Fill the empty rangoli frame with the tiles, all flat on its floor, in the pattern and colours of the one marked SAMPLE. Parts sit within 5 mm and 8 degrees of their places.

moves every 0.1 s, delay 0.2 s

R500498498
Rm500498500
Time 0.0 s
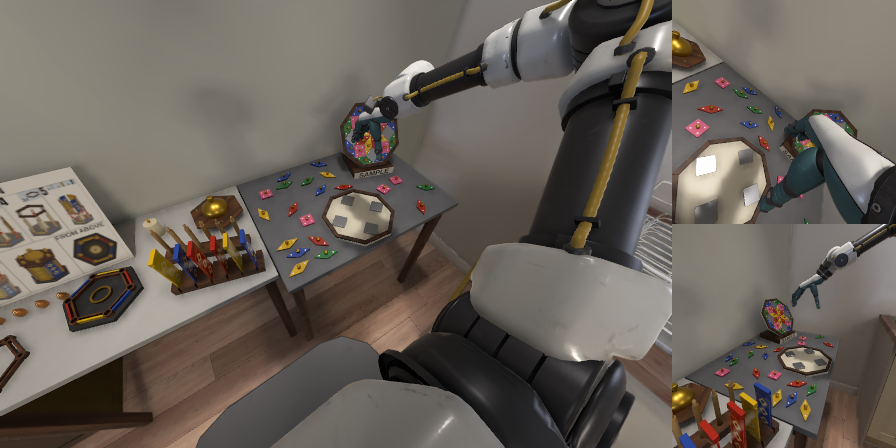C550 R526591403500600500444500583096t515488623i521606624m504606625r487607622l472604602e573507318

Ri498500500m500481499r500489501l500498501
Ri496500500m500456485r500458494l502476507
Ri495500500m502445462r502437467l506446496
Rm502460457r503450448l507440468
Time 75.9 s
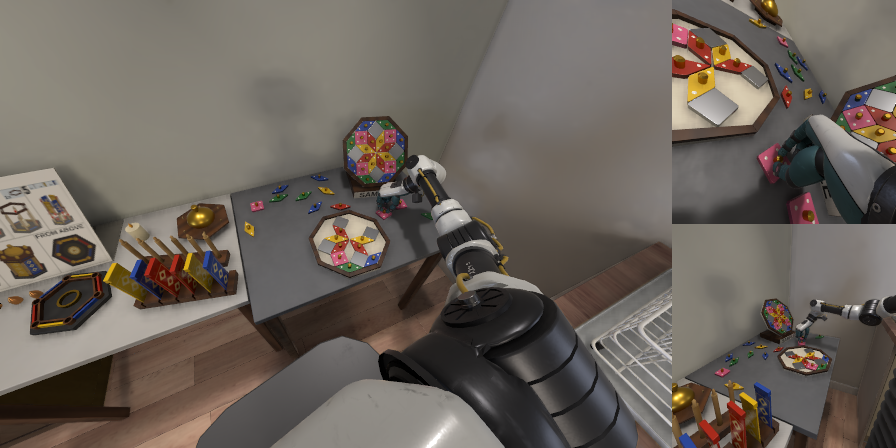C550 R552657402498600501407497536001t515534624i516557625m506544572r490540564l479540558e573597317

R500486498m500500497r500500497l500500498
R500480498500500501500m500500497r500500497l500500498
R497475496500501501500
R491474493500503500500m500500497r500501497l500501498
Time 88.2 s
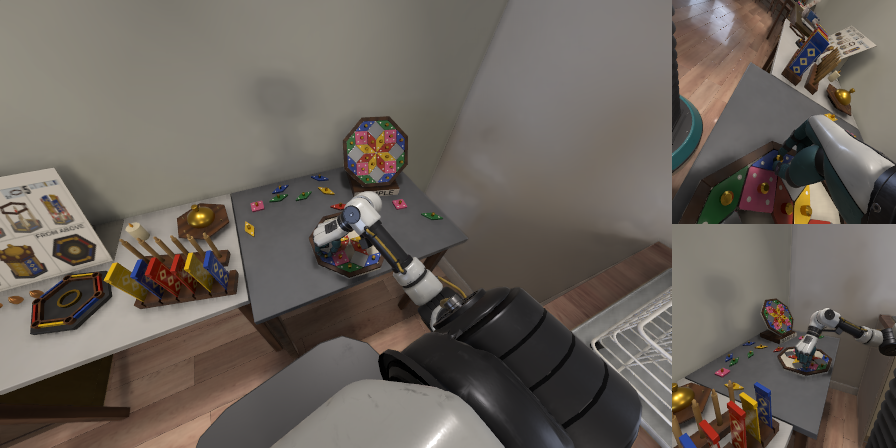C550 R497654348497600500401497485002t516535624i516558625m507545563r490543556l478541551e565623290

Rt500496500i500504500
Rt500490500i500511500m500500502r500499502l500499502
Ri499510500m500498506r500496503l500499504
Rt499494500i499506500m500499504r500499505l500499503
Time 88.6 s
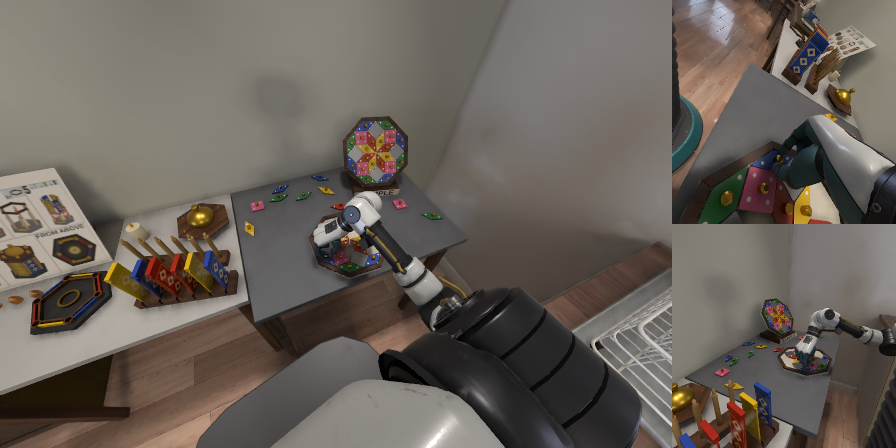C550 R497654348497600500401497485009t516530624i516564626m507545563r490543556l478541552e565623290

Rm500499507r500499503l501499505
Rm500500506r500501505
Rl501499504
Rl500500502
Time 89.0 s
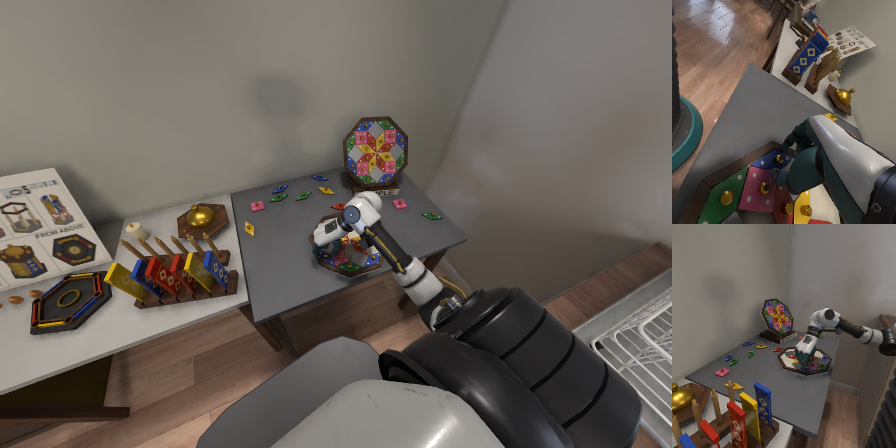C550 R497654348497600500401497485017t515524624i515570626m507543571r490541562l478540557e565623290

Rm499500502r500500502l500500501
R499496499
R499493499r500499501
R500488499r500499501
R500484499
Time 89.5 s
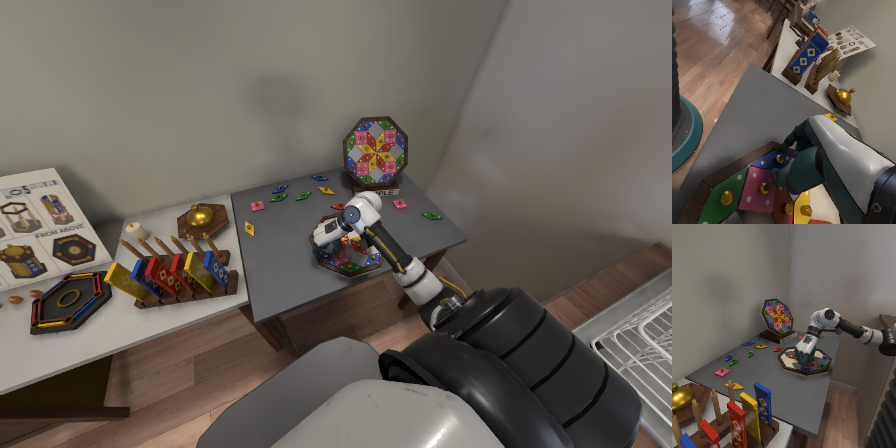C550 R497653348497600500401497485018t515524624i515570626m506543574r490541565l478539559e565623291

R496482501500501500500
R488485504500503500500
R479489508500505500500
R469492513500507500500
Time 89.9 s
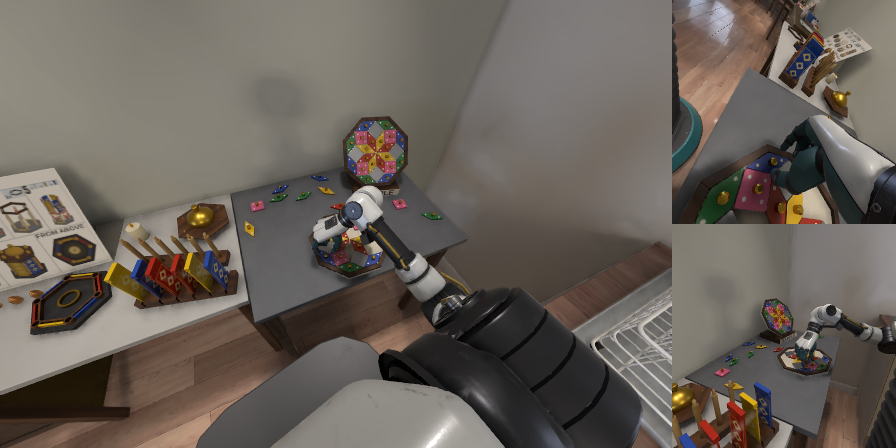C550 R496648348497600500401497486018t515524624i515570626m506543574r490540566l478539559e564622293

R460494516500509500500
R454496518500511500500
R452498519500512500500
R452498520500512500500
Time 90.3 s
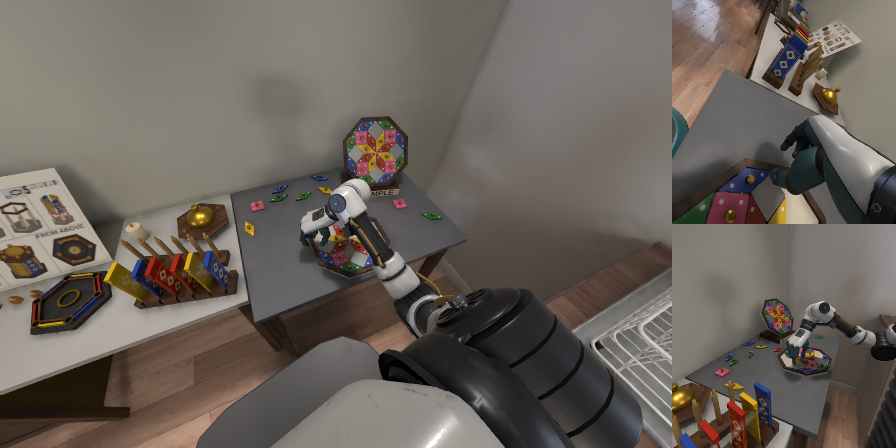C550 R481645355496600500400496499018t515524624i515570626m506543574r490540566l478539559e542626294

R452498521501512500500
R453498520501512499500
R452498520501512500500
R451498520501512500500
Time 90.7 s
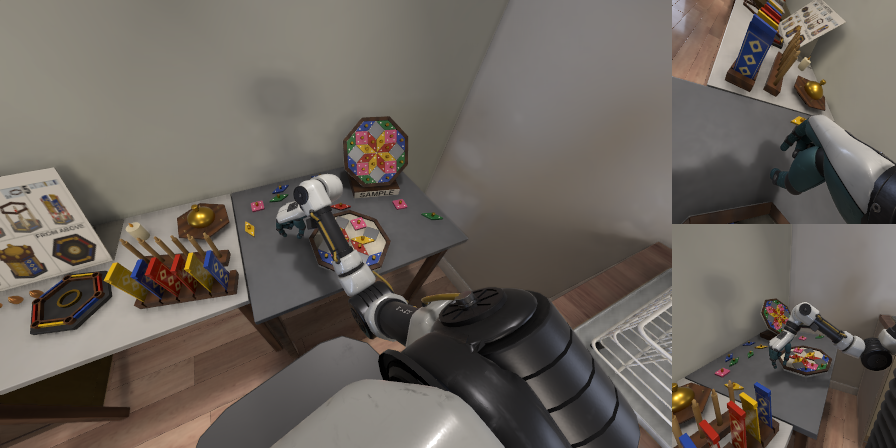C550 R464645362497600500401497513018t515524624i515570626m506543574r490540566l478539559e519623295

R452498521501512500500
R452498521501512500500
R454501520501512500500
R458505518502511500500
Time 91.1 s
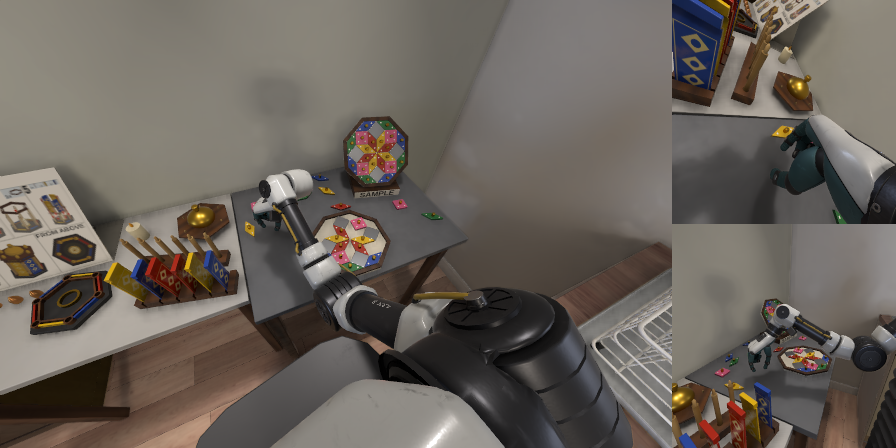C550 R445645370497600500404497529018t515524624i515570626m506543574r490540566l478539559e502614298

R465512515502509500500
R474519511501507501500
R485519507501505501500
R494511503
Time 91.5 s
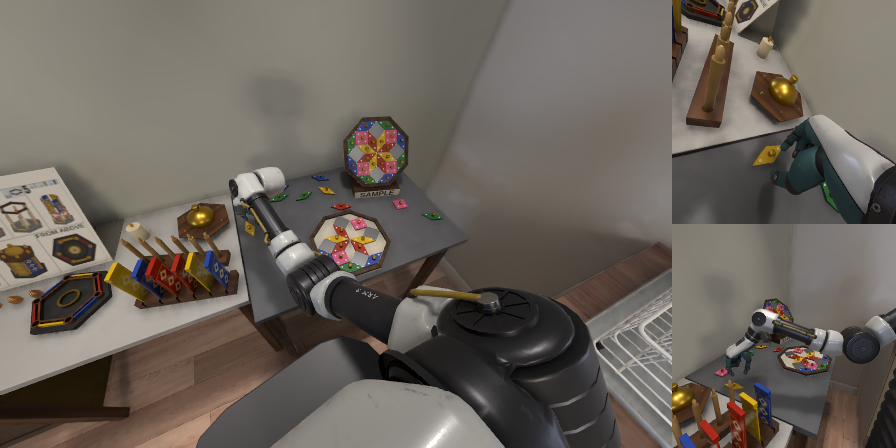C550 R428650378497600501409497542018t515524624i515570626m506543574r490540566l478539559e492604301

R499502501501501500500
hold
hold
hold
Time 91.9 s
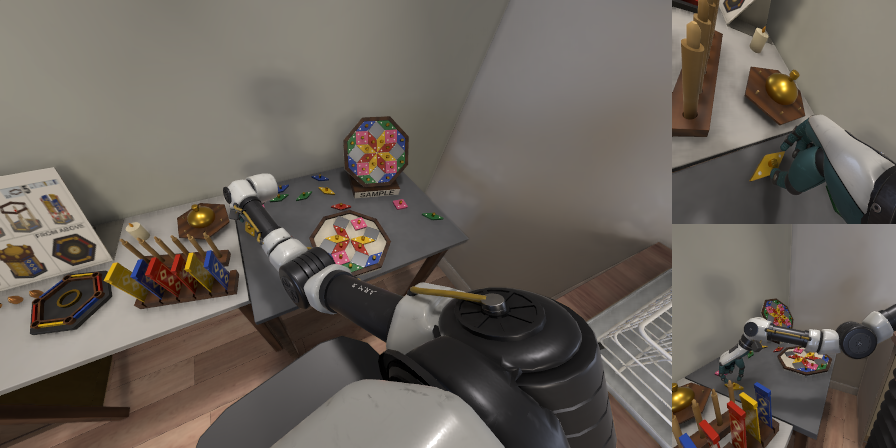C550 R426653379497600501410497544018t515524624i515570626m506543574r490540566l478539559e491603302

hold
R501499498
hold
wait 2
R500502499t500505500i500494500
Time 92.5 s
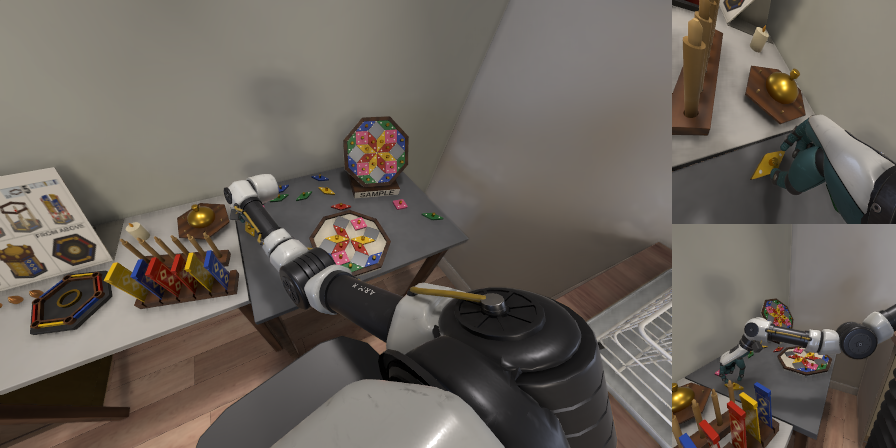C550 R426653379497600501410497544018t515524624i515570626m506543574r490540566l478539559e492603301

R500507499
R500509499t500505500i500493500
R499507499t500505500i500493500
Rt500504500i501493500
R500500498t500505500i501493500
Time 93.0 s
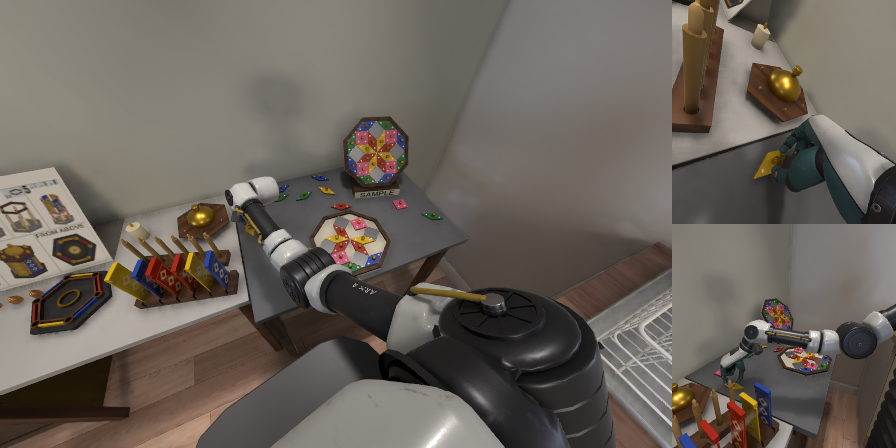C550 R426656379497600501410497544008t515530625i515562626m506544574r490540566l478539559e492603302

Rt500505500i501493500
Rt500501499i500496499
Rt501505498i501493497m500500499r500500499
Rt501509497i502490496m501500497r500500497l501500497
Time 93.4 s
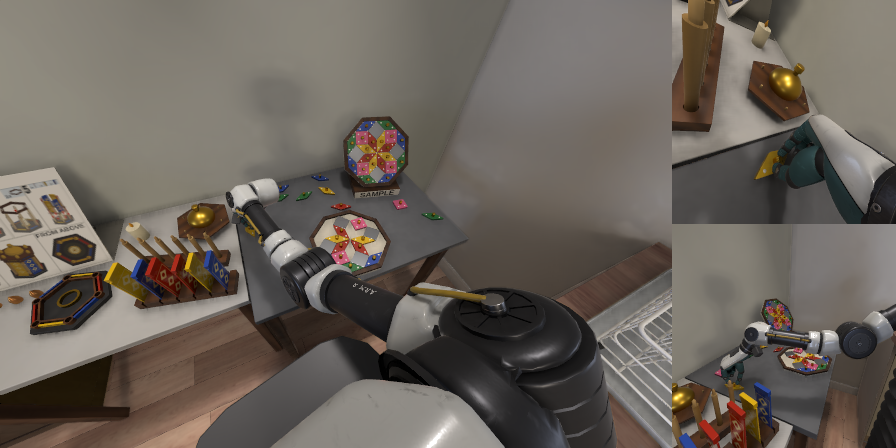C550 R426657379497600501410497544003t515533625i516557627m506544574r490540566l478539559e492603302

Rt501512497i501494497
Rt501511497i501495497m500500497r500500497
Rm500500497r500500497l501500498
R500496499t501511497m500500497l501500498
